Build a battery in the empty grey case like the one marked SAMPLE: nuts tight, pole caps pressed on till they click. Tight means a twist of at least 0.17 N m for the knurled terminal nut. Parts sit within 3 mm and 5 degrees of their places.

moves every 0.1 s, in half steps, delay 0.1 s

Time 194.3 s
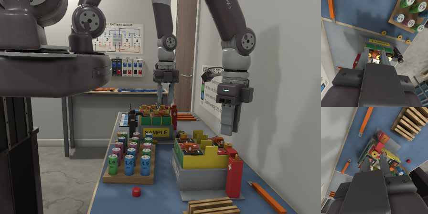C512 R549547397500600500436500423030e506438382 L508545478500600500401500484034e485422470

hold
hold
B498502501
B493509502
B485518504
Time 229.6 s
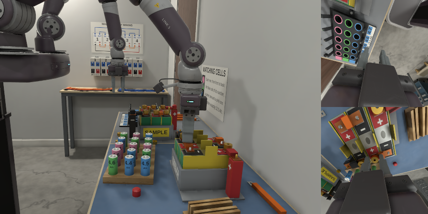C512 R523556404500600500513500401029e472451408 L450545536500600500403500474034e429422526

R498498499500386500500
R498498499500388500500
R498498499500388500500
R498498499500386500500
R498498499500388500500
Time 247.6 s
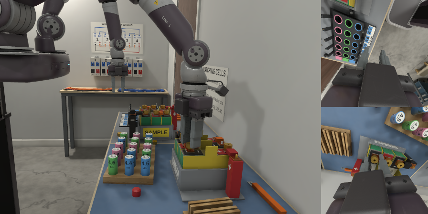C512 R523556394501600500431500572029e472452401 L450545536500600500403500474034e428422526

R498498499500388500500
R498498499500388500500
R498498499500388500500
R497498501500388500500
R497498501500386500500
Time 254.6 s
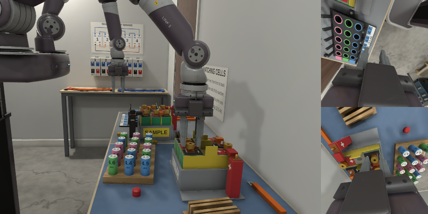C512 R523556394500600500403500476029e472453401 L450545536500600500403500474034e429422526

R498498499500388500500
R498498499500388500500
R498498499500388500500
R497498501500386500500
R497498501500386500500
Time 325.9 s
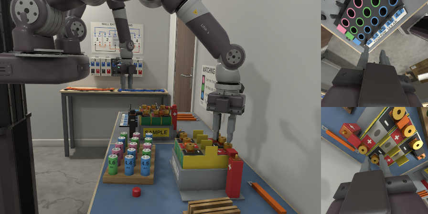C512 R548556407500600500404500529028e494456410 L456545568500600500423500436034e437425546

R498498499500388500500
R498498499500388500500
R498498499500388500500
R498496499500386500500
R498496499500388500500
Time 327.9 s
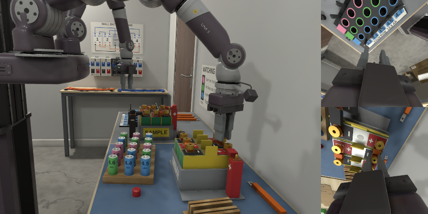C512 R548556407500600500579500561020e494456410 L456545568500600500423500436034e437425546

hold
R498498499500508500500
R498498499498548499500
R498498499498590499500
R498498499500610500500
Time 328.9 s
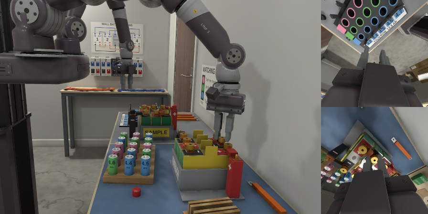C512 R548556407500600500575500434020e494456410 L456545568500600500423500436034e437425546

R498498499500612500500
R498498499500612500500
R498500499500614500500
R498500499501614498500
R498500499501614498500
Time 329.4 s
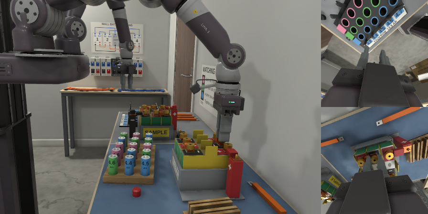C512 R548556407500600500479500402020e493456410 L456545568500600500423500436034e437425546

R498500499500614500500
R498500499500612500500
R498500499500612500500
R498500499500612500500
R498500499500614500500
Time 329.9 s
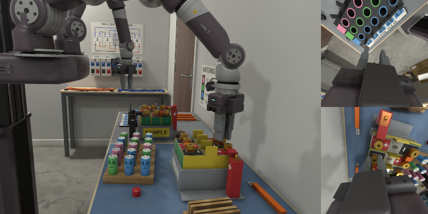C512 R548556407500600500404500471020e494456410 L456545568500600500423500436034e437425546

R498500499500612500500
R498500499500612500500
R498500499500612500500
R498500499500612500500
R498500499500614500500
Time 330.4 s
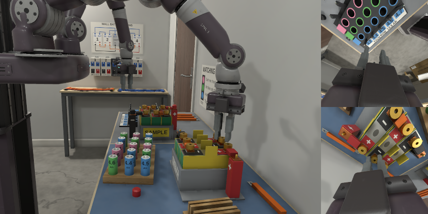C512 R548556407500600500428500569020e494456410 L456545568500600500423500436034e437425546

R498500499500606500500
R498500499500566500500
hold
hold
R498500499500500500500
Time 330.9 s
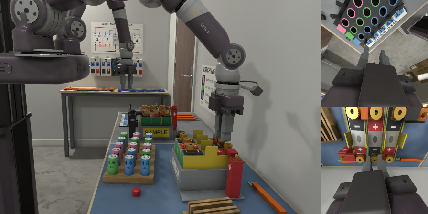C512 R548556407500600500471500596020e494456410 L456545568500600500423500436034e437425546

hold
R498500499500500500510
R498500499500500500509
hold
hold
R498496499500492500500
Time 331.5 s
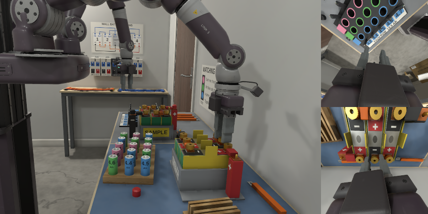C512 R548556407500600500471500596029e494457410 L456545568500600500423500436034e437425546

R498496499500452500500
R498496499500410500500
R498498499500392500500
R498498499502390501500
R498498499502388501500
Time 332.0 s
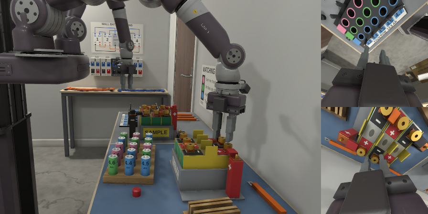C512 R548556407500600500413500549029e494456410 L456545568500600500423500436034e437425546

R498498499501388498500
R498498499501390498500
R498498499500388500500
R498498499500388500500
R498498499500388500500
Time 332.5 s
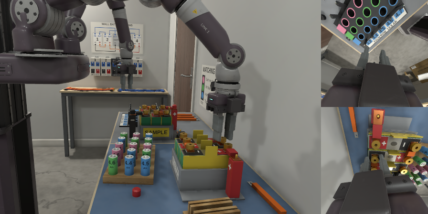C512 R548556407500600500415500448029e493456410 L456545568500600500423500436034e437425546

R498498499500388500500
R498498499500388500500
R498498499500388500500
R498498499500388500500
R498498499500388500500
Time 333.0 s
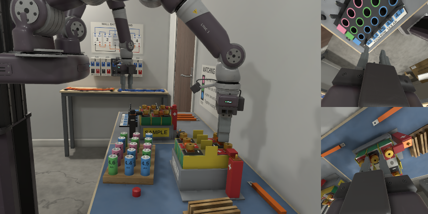C512 R548556407500600500504500400029e493456410 L456545568500600500423500436034e437425546

R498498499500388500500
R498498499500388500500
R499498497500388500500
R499498497500388500500
R498500499501390498500
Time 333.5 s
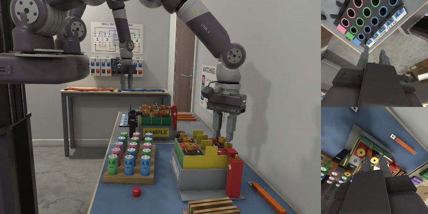C512 R549556407500600500589500454029e494457410 L456545568500600500423500436034e437425546

R498500499501388498500
R496498498500386500500
R496498498500388500500
R498500499500388500500
R498500499501390498500
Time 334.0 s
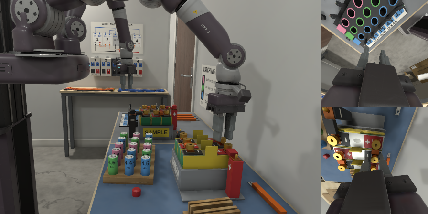C512 R548556407500600500584500554029e494457410 L456545568500600500423500436034e437425546

R498498499501394498472
R498498499500434500500
R498498499500476500500
hold
R498498499500508500500
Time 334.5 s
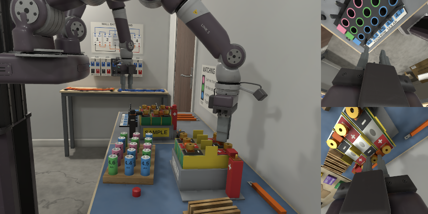C512 R548556407500600500546500589020e494457410 L456545568500600500423500436034e437425546

R498498499500548500500
R498498499500590500500
R498498499500610500500
R498498499500612500500
R498498499500612500500
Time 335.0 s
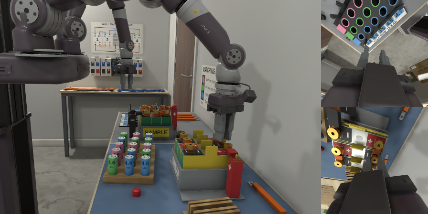C512 R548556407500600500595500531020e493457410 L456545568500600500423500436034e437425546

R498498499500612500500
R500498500500614500500
R500498500500612500500
R500498500500612500500
R500498500500612500500
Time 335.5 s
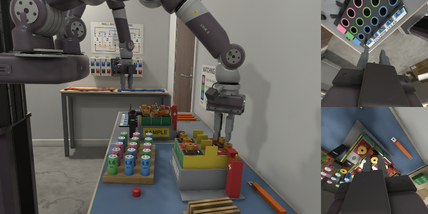C512 R548556407500600500574500432020e493457410 L456545568500600500423500436034e437425546

R500498500500612500500
R500498500500612500500
R500498500500612500500
R500498500500612500500
R500498500500612500500
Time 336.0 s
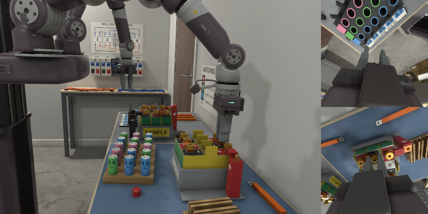C512 R548556407500600500477500403020e494457410 L456545568500600500423500436034e437425546

R500498500500612500500
R501498498498614499500
R501500498498614499500
R501500498500610500500
R499500497501612498500
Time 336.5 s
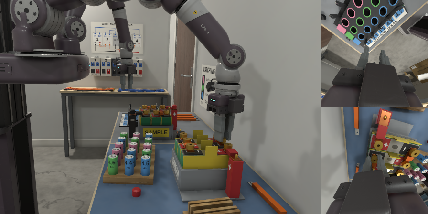C512 R548556407500600500404500472020e494457410 L456545569500600500423500436034e437425546

R499500497500612500500
R499500497500612500500
R498500499498612499500
R498500499498612499500
R498500499500612500500
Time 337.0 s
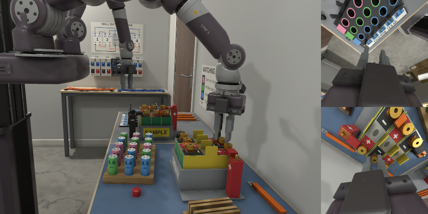C512 R548556407500600500428500570020e494457410 L456545568500600500423500436034e437425546

R498500499500604500500
R498500499500566500500
R498500499500524500500
hold
hold
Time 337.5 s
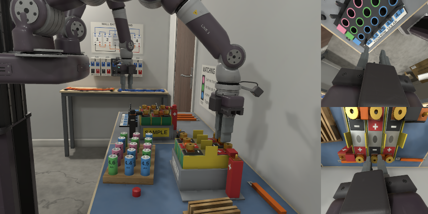C512 R548556407500600500471500596020e494457410 L456545568500600500423500436034e437425546

R498500499500500500510
R498500499500500500509
hold
hold
R498496499500492500500
R498496499500452500500
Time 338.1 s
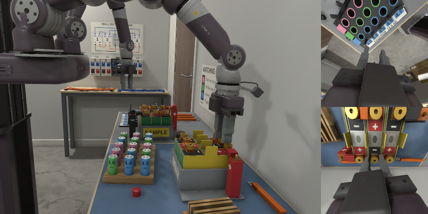C512 R548557407500600500470500595029e494457410 L456545568500600500423500436034e437425546

R498496499501410498500
R498498499501392498500
R498498499500388500500
R498498499500388500500
R498498499500388500500
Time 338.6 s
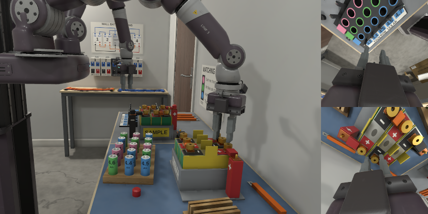C512 R548556407500600500408500540029e494457410 L456545568500600500423500436034e437425546

R496498498500386500500
R496498498500388500500
R498498499500388500500
R498498499500388500500
R498498499500388500500
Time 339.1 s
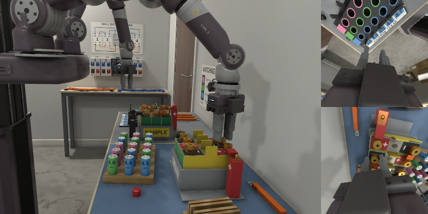C512 R548556407500600500421500439029e493457410 L456545568500600500423500436034e437425546

R498498499500388500500
R498498499500388500500
R498498499500388500500
R498498499500388500500
R498498499500388500500
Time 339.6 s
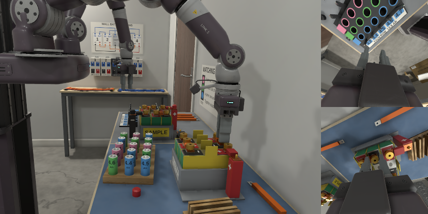C512 R548556407501600500515500401029e493456410 L456545568500600500423500436034e437425546

R498498499500390500500
R498498499500390500500
R498498499500388500500
R498498499500388500500
R498498499500386500500
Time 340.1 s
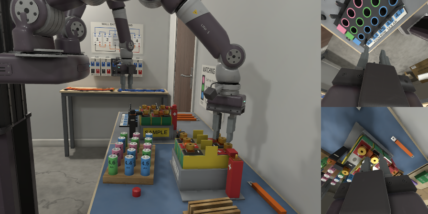C512 R548556407500600500593500464029e494457410 L456545568500600500423500436034e437425546

R498498499500390500500
R498498499500388500500
R498498499501388498500
R498498499501388498500
R497498497500396500472
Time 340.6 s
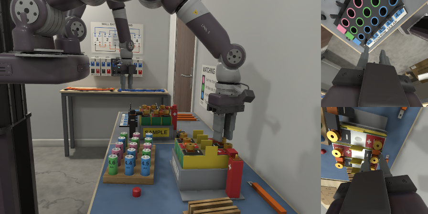C512 R548556407500600500577500563029e493457410 L456545568500600500423500436034e437425546

R498498499500434500500
R498498499
hold
R498498499500508500500
R498498499500548500500
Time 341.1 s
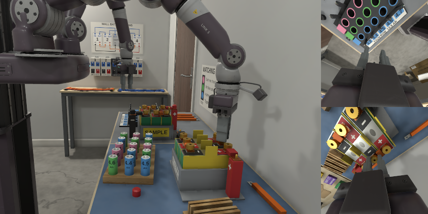C512 R548556407500600500548500588020e494457410 L456545568500600500423500436034e437425546

R498498499500590500500
R498498499500608500500
R498498499500610500500
R498498499500612500500
R498498499500614500500
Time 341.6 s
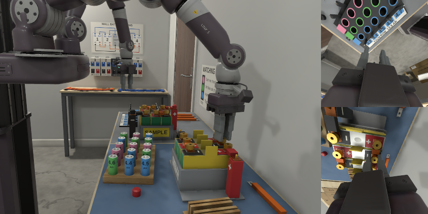C512 R548556407500600500598500522020e493457410 L456545568500600500423500436034e437425546

R498498499500614500500
R498498499500612500500
R498498499500612500500
R498498499500612500500
R498498499500612500500
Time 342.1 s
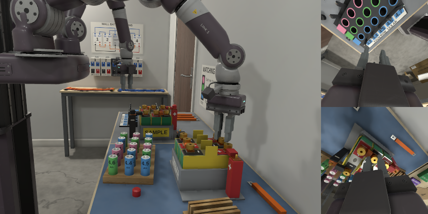C512 R548556407500600500566500425020e493456410 L456545568500600500423500436034e437425546

R498498499500612500500
R498500499500610500500
R498500499500610500500
R498500499500612500500
R498500499500614500500
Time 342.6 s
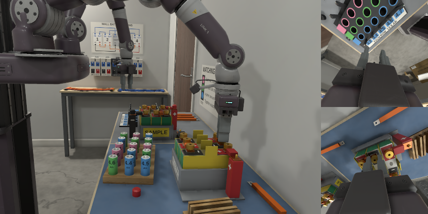C512 R548556407501600500468500405020e493456410 L456545568500600500423500436034e437425546

R498500499500614500500
R498500499500610500500
R498500499502610501500
R498500499502612501500
R498500499500614500500
